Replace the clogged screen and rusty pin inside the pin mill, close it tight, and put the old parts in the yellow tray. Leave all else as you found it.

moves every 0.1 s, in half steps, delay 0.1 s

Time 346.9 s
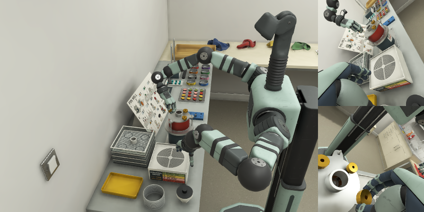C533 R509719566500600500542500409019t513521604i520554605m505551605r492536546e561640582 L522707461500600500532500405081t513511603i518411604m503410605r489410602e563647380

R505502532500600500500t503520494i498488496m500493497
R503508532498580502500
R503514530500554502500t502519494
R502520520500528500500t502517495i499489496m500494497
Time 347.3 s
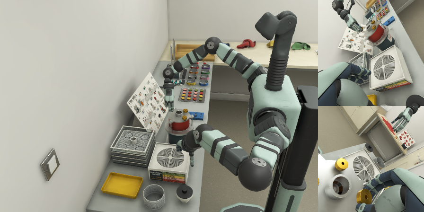C533 R509721573500600500482500402018t513522604i520554606m505551605r492536546e570633591 L522707461500600500532500405081t513511603i518411604m503410605r489410602e563647380

R501526508t501513496i499491497m500496498
R502528502
R502526500
R504516500
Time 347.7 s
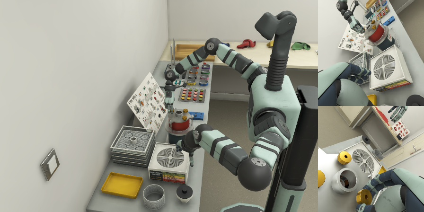C533 R509726574501600500480500402019t513521604i520554605m505552605r492536546e569637592 L522708461500600500532500405081t513511603i518411604m503410605r489410602e563647380

hold
hold
hold
hold
hold
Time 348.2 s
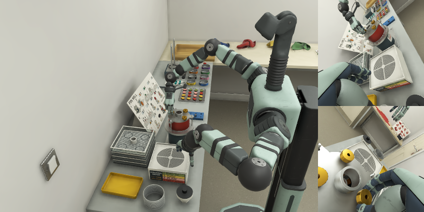C533 R509727574500600500480500402019t512521604i520554605m505552605r492536546e569637592 L522707461500600500532500405081t513511603i518411604m503410605r489410602e563647380

R502500500
R502504500
R502508500
R502508500
R502508500
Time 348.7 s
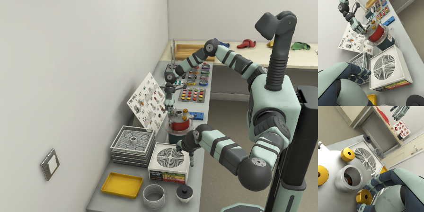C533 R509728574500600500480500402019t513521604i520554605m505551605r492536546e568638592 L522707461500600500532500405081t513511603i518411604m503410605r489410602e563647380

R502498500
Rt503515496m500496499
hold
hold
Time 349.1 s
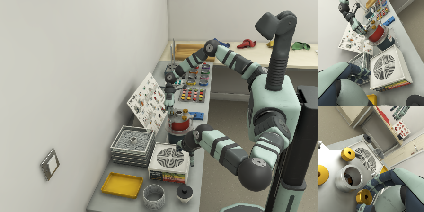C533 R509728574500600500480500402019t513521604i520554605m506551605r492536546e568638592 L522707461500600500532500405081t513511603i518411604m503410605r489410602e563647380

R504498500t502515496i498491497
hold
Rt502514497i499491498
Rt501506499i500496499m500498499
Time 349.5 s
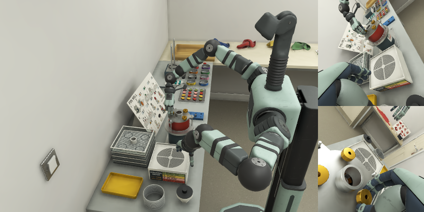C533 R509728574500600500480500402019t513521604i520554605m506551605r492536546e568638592 L522707461500600500532500405081t513511603i518411604m503410605r489410602e563647380

Rt500499500i500500499m500500499
Ri499501500m500501500
Rt500499500m500501500
Ri500501500m500501500
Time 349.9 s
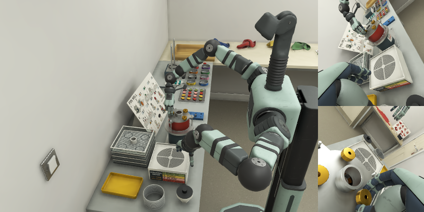C533 R509728574500600500480500402022t513519604i520556606m506553605r492536546e568638592 L522707461500600500532500405081t513511603i518411604m503410605r489410602e563647380

Rt500498500i500502500m500502500
R504490500t500495500i500506500m500507500r500499501
R502476500t500492500i500509500m500512500r500499504
R502460500t500490500i500511500m500513500r500499505
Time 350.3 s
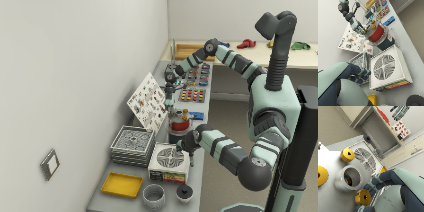C533 R509725574500600500480500402036t513513604i520563606m506562605r492535549e569637592 L522707461500600500532500405081t513511603i518411604m503410605r489410602e563647380

R504452500t500491500i500510500m500512500r500500505
R526462495t500495500r500499504
R553480488r500499504
R561492486
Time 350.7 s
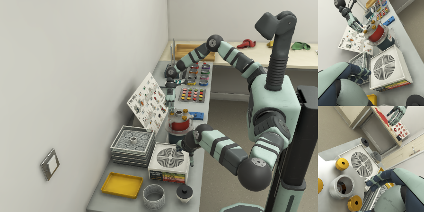C533 R516719572500600500480500402052t513507604i520571606m506571605r492534554e573629592 L522707461500600500532500405081t513511603i518411604m503410605r489410602e563647380

R551498489
R531502493t500501500
hold
hold
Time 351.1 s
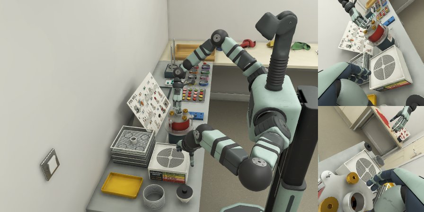C533 R521719571500600500480500402051t513507604i520571606m506571605r492534555e577625592 L522707461500600500532500405081t513511603i518411604m503410605r489410602e563647380

hold
hold
hold
R504498500
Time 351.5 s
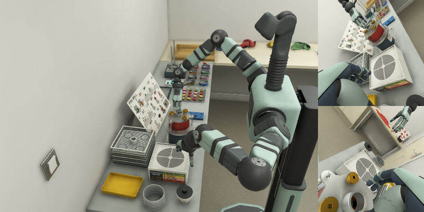C533 R521719571500600500480500402051t513508604i520571606m506571605r492534555e577625592 L522707461500600500532500405081t513511603i518411604m503410605r489410602e563647380

R504498500
R504498500
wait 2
R500510500
R498520500
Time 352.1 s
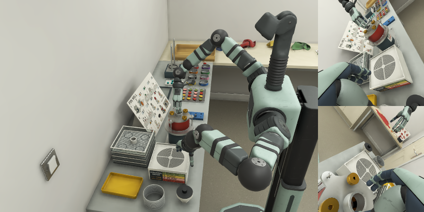C533 R521719571500600500480500402051t513508604i520571606m506571605r492534555e576625592 L522707461500600500532500405081t513511603i518411604m503410605r489410602e563647380

R498526502
R500526502
R502526500
R502522500
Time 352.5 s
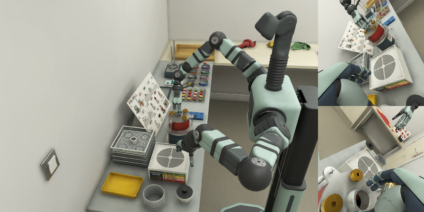C533 R520725571501600500480500402051t513508604i520571606m506571605r492534555e574629592 L522707461500600500532500405081t513511603i518411604m503410605r489410602e563647380

R502514500
hold
hold
R504498500
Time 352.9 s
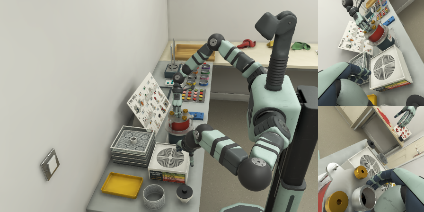C533 R520727571500600500480500402051t513508604i520571606m506571605r492534555e573630592 L522707461500600500532500405081t513511603i518411604m503410605r489410602e563647380

Rt500502500i500499500m500498500
Rt500505500i500496500m500495500
Rt500505500
Rt500505500i500495500m500495500
Rt500504500i500495500m500495500
Rt499500500i500495500m500495500
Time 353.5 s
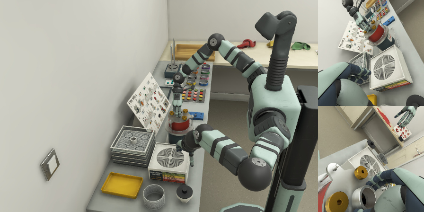C533 R520727571500600500480500402041t513513604i520566606m506566605r492534555e573630592 L522707461500600500532500405081t513511603i518411604m503410605r489410602e563647380

R502498500t500499500i500494500m499500500
Rt500505499i500497499m500498499
Rt501519497i499493498m500493498r500500498
Rt502529492i498488497m500487496
Rt501522495i499490498m500490497r500500498
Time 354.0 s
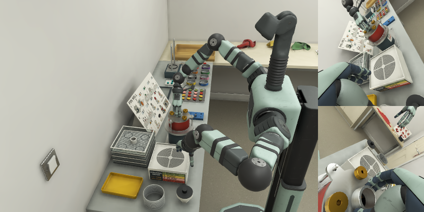C533 R520727571501600500480500402036t513514604i520563605m505564605r492534554e573630592 L522707461500600500532500405081t513511603i518411604m503410605r489410602e563647380

Rt501522495i499488498m499489497r500500498
R502496500t501521495r500500498
R502482500t501523494m500488497r500500498
R502466500t501522495r500500498
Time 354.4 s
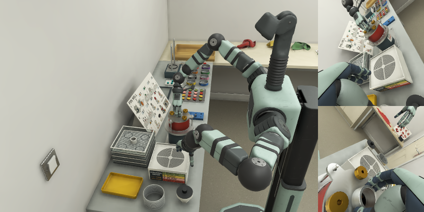C533 R520726571501600500480500402035t513515604i520563605m505563605r492534551e573629592 L522708461500600500532500405081t513511603i518411604m503410605r489410602e563647380

R502452500t501525493i498487497r500500498
R504444500t501528492i498486497m499486496r500500498
R504442498t502531490i498484496m499485495r500500498
R509448505r500501498
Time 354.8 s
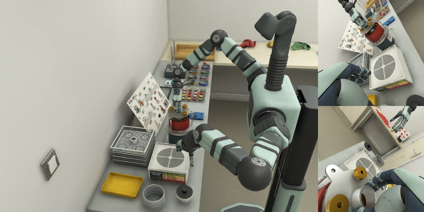C533 R520716571500600500480500402035t512515604i520562605m505563605r492534549e578623592 L522707461500600500532500405081t513511603i518411604m503410605r489410602e563647380

R535468547
R566486590
R575496601
R568496587r499501499
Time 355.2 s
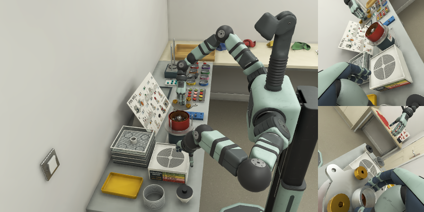C533 R530712586500600500480500402035t512515604i520562605m505563605r492535548e587620596 L522707461500600500532500405081t513511603i518411604m503410605r489410602e563647380

R559496578
R556496575
R556496573500500500500
R556496575
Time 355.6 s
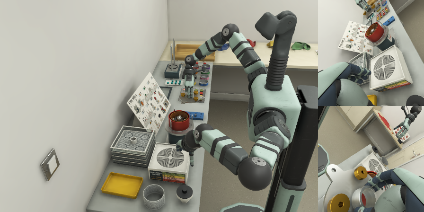C533 R542712602500600500480500402035t512515604i520562605m505563605r491536547e594621601 L522707461500600500532500405081t513511603i518411604m503410605r489410602e563647380

R558498574
R554498571
R544496554
R530496537
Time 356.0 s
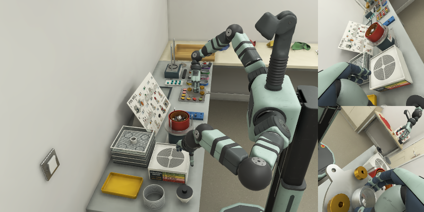C533 R553713617500600500480500402035t512515604i520562605m505563605r491536547e600624606 L522707462500600500532500405081t513511603i518411604m503410605r489410602e563647380

R516494516
hold
hold
hold
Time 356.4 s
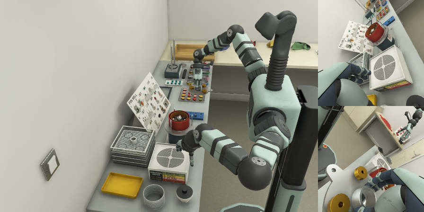C533 R554712620500600500480500402035t512515604i520562605m505563605r491536547e601624606 L522707462500600500532500405081t513511603i518411604m503410605r489410602e563647380

R502496498
hold
Lm500501500
Li499500500m500513500r500507501
Li497500500m501540488r500528498
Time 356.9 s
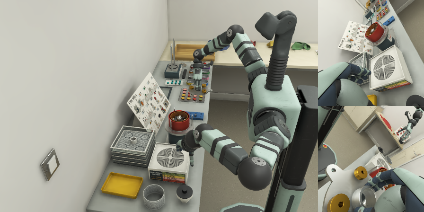C533 R554713620500600500480500402035t512515604i520562605m505563605r491536547e600624606 L522707462500600500532500405081t513511603i518411604m503411605r489410602e563647380

Li496500500m502546471r502550479
Li496500500m502535461r503546458
Lm502515470r502525461
Lr501506478
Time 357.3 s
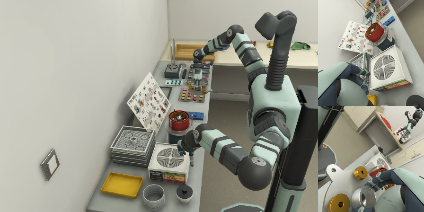C533 R554713620500600500480500402035t512515604i520562605m505563605r491536547e600624606 L522707462500600500532500405062t513511603i513411604m505461571r491465572e563647380

Lr500501493
Lr500500495
B503498500
B512491501
